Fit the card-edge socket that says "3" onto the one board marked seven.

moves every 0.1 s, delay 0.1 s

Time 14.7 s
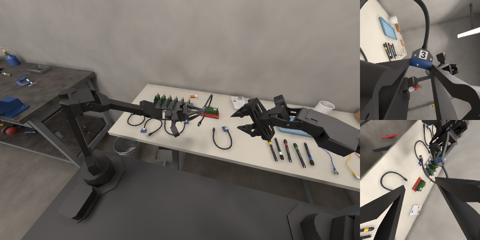C545 R555597344452567557443427538054 L526608368598485490482410461035

R473472505518491497500 L493483491493518481500
R472473505518491497500 L492484491493519482500
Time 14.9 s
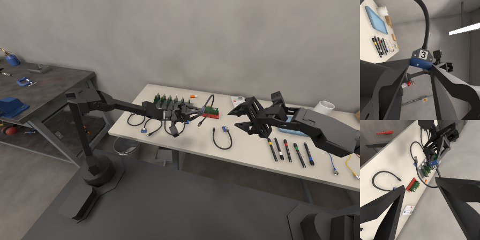C545 R552594345451563560440426529054 L525606366595476482471410467035

R469476507518491498500 L492484492494519482500
R466479509518491498500 L491485492494520482500
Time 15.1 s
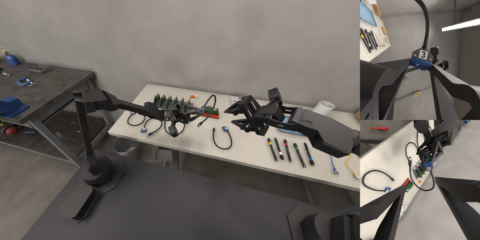C545 R548591346450559563437425520054 L524605364591467474460412474035

R463482512517491498500 L491486493495520482500
R462487514515492499500 L490487493496520483500
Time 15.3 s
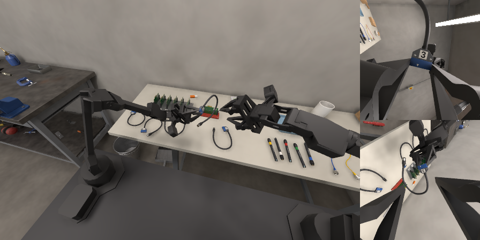C545 R543589347448554566435425511054 L523604363584458466450415482035

R464492518513493499500 L490488493497519483500
R469497520510495500500 L490489492498519484500
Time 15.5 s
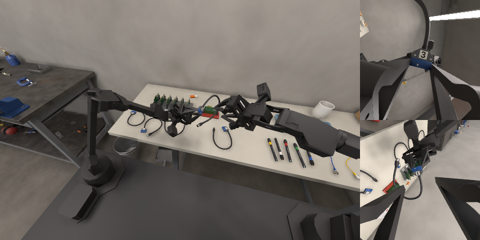C545 R537588349446550567434425503054 L521603362576451459442419490035

R477499518 L492490493499516486500
R485499514505498501500 L495491494499512489500
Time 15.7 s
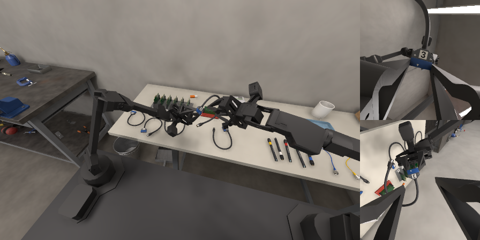C545 R533589352444548568433426498054 L520602361568444453436423497035

R492496510 L497493496
hold
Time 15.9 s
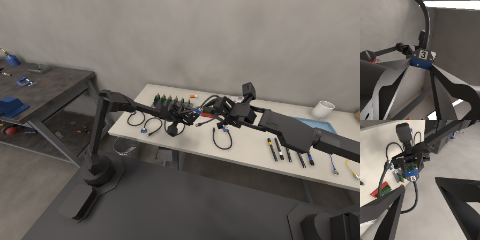C545 R530591354444547568433426496054 L519601360562440449432427503035

R498491504 L499494499501502497500
hold
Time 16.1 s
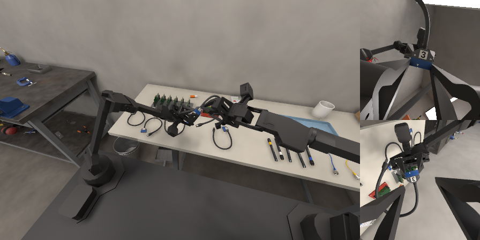C545 R530591355444547568433426496054 L519601360561440449431427503035

hold
hold
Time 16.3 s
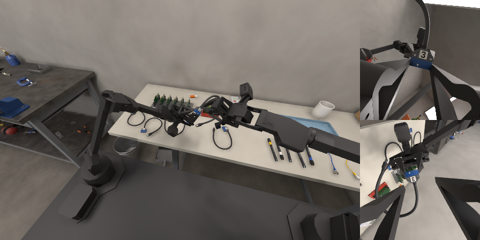C545 R530591355444547568433426496054 L519601360561440448431428504035

hold
hold
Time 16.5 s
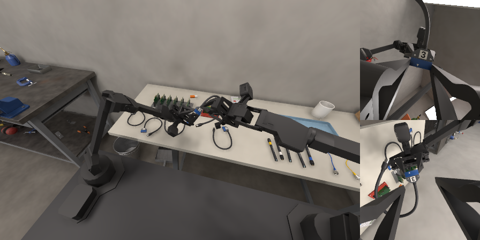C545 R530591355444547568433426496054 L519601360561440448431428504035

hold
hold
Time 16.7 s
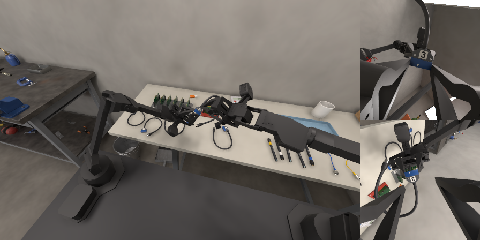C545 R530591355444547568433426496054 L519601360561440448431428504035

R497500511501501501500
R494508520500502500500
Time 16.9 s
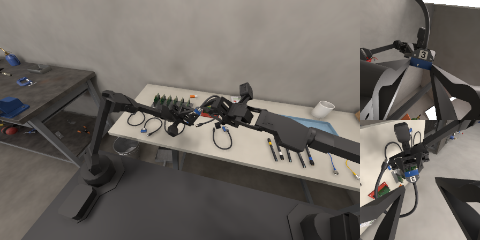C545 R530591355444547568433426496054 L519601360561440448431428504035

R492514527500503499500
R491513528500503499500
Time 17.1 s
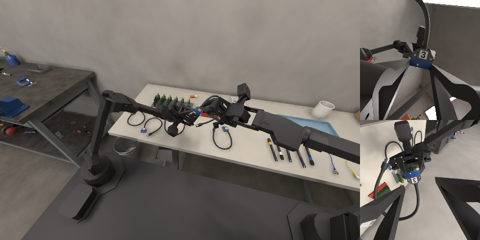C545 R528596360446549569432427498054 L519601360561440448431428504035

R490508526
R490504522
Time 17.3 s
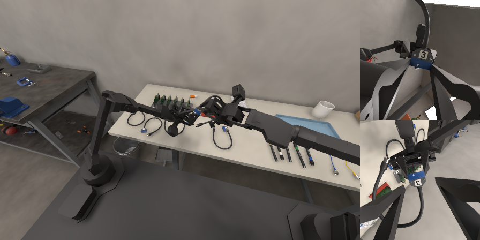C545 R527598362447550569431428499054 L519601360561440448431428504035

R491500518
R493497513
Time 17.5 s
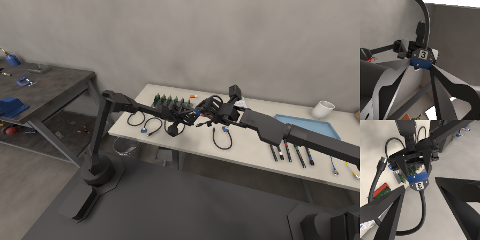C545 R526600365448550569431428500054 L519601360561440448431428504035

R495493509
hold
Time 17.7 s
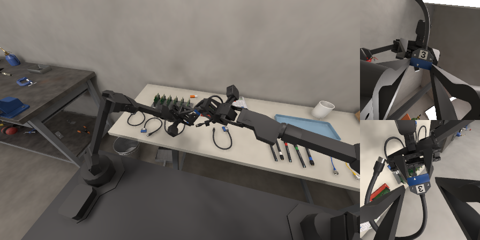C545 R525601367448550569431428500054 L519601360561440448431428504035

hold
hold
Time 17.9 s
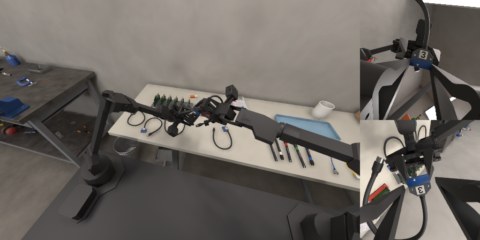C545 R525601367448550569431428500054 L519601360561440448431428504035

R502490504497502500500
R503490505494503499500
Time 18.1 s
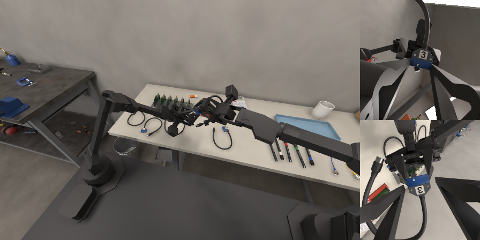C545 R525600367448551569430428501054 L519601360561440448431428504035

R504490505493503499500
hold
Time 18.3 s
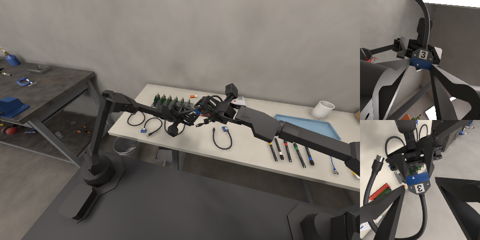C545 R525600368450555567430429505054 L519601360561440448431428504035

hold
hold
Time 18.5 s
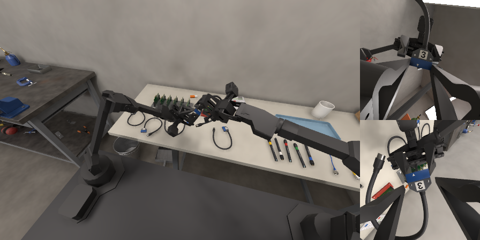C545 R526600368451556566429430507054 L519601360561440448431428504035

R499491500500498501500
R499491499499495501500
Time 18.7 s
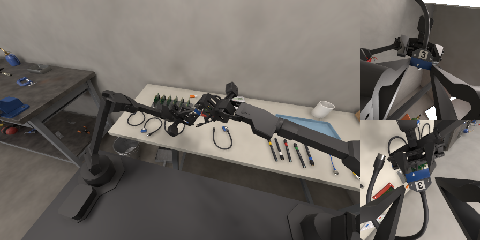C545 R526600368450557566429430507054 L519601360561440448431428504035

R499491499
hold
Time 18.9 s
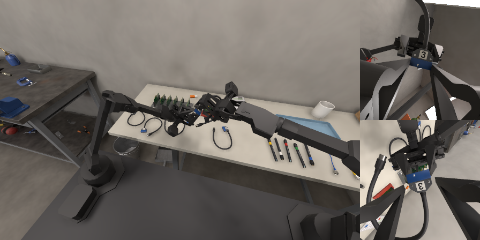C545 R525601367448558563429430506054 L519601360561440448431428504035

hold
hold
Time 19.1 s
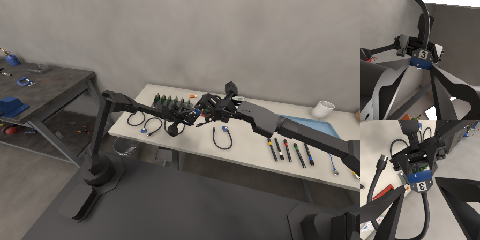C545 R525601367448558563429430506054 L519601360561440448431428504035

R500489501501500501460
R500489501501500501460
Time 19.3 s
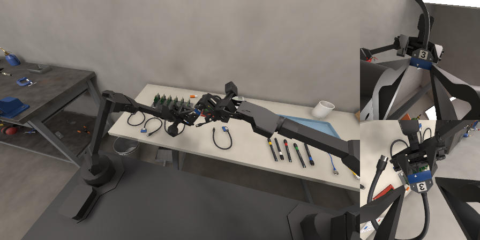C545 R525601367448558563429430506048 L519601360561440448431428503035

R500490501501500501460
R501491502502500501490
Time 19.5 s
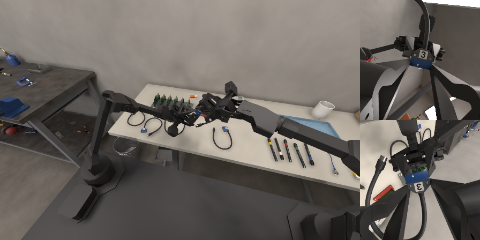C545 R525600367448558562429430506034 L519602359561440448431427504035

R501491502502500501490
R501491502502500501490
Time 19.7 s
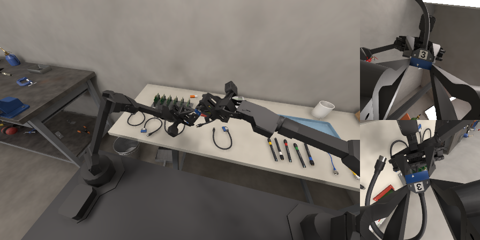C545 R525600367448558562429430506034 L519602359561440448431427504035

hold
hold
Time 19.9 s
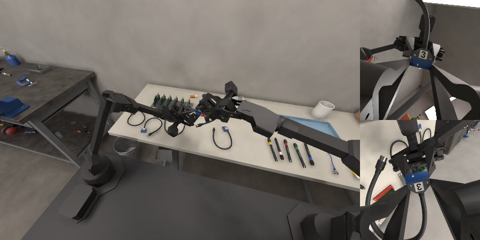C545 R525600367448558562429430506034 L519602359561440448431427504035

hold
hold
L498492501501500497521
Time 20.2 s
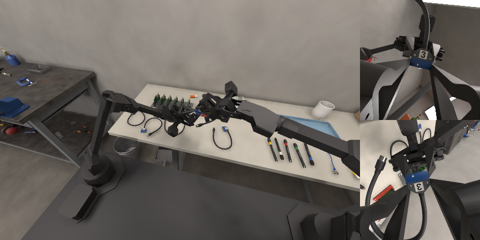C545 R525600367448558562429430506034 L519602359561440448431427504035

hold
hold
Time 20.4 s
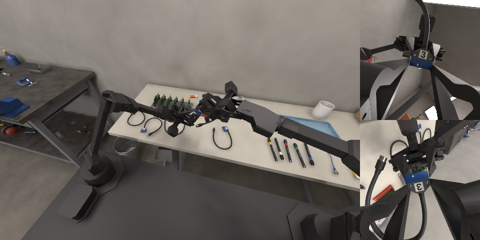C545 R525600367448558562429430506034 L519601359560440448431428504056

L499493501
R501491502 L492499506501500498500
L479510514500500499500
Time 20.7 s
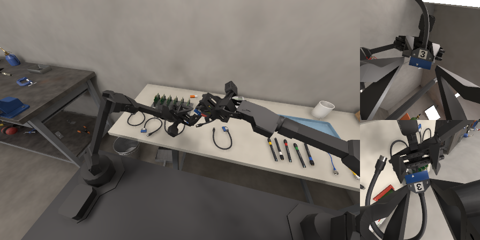C545 R525600367448558562429430506034 L519601359560440448431428504056

R502496511503501498500 L464511518501499499500
R502504526506504492500 L450501515502498499500
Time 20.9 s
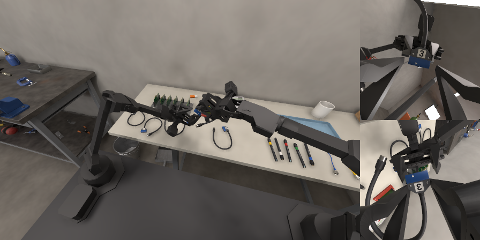C545 R525600367448558562429430506034 L515604362560440447431428504056

R505513542508507486500 L440488506503498499500
R508520552510509482500 L432473495504498500500
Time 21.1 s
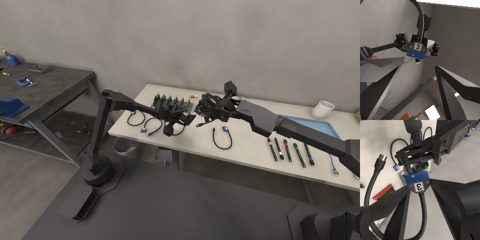C545 R525602371452559564426433506034 L510607364562440448432427504056

R513522555511509481500 L429464487504498499500
R517521554511509480500 L429465484504497500500
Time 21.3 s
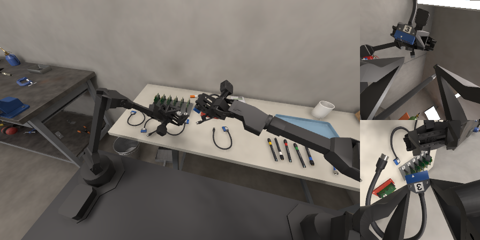C545 R527608380463561570418443507034 L497603364563442449433425503056

R521518551511510480500 L438470485503498501500
R523516549512510481500 L451475487503498500500
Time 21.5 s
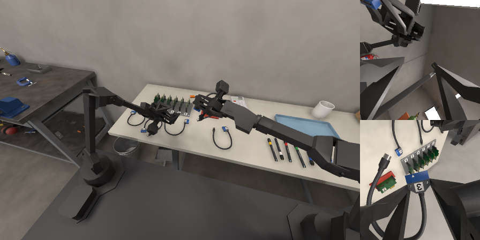C545 R528612386471561574414450508034 L490600362564443449434425502056

R524514547513510481500 L466481490
R524512546513510481500
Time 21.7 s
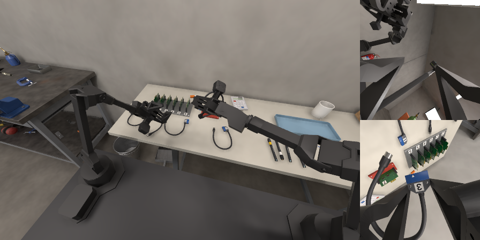C545 R532616393482560578409459510034 L483598361566444450435424501056

R524511545514511481500
R525509544514511482500
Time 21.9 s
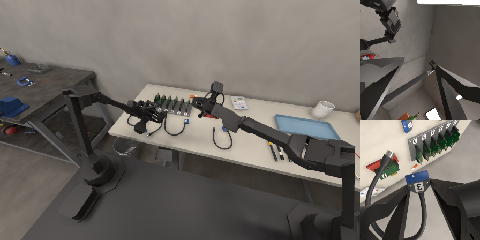C545 R535620400492557582406468513034 L481597360566444450435424500056

R526509544515511482500
R528507544516510483500
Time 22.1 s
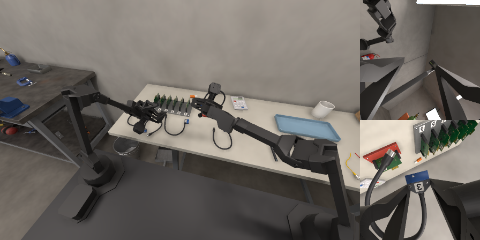C545 R540624408504550586404479517034 L480597360566444450435424500056

R529507545516510483500
R528505545516509483500
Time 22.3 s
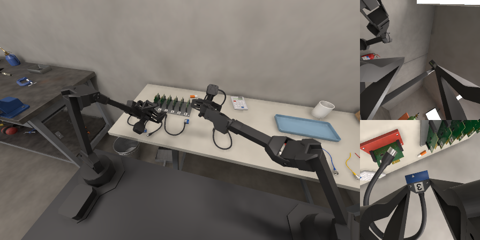C545 R543626413511545589403485520034 L480597360566444450435424500056

R527504544515509485500
R526503544513508487500
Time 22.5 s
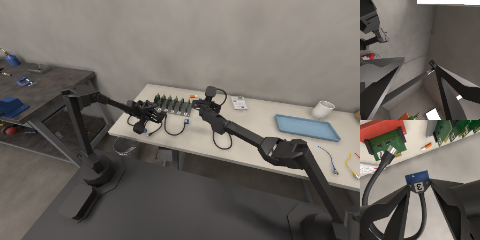C545 R547629419519537591403492523034 L480597360566444450435424500056

R522501537511505491500
R517498528
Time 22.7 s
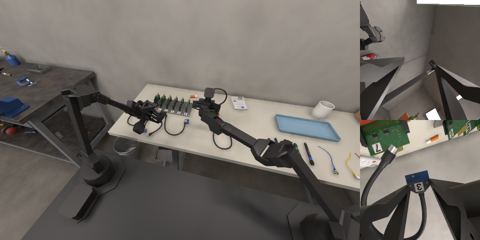C545 R550631426525530592404498527034 L480597360566444450435424500056

R510493517
R505489509
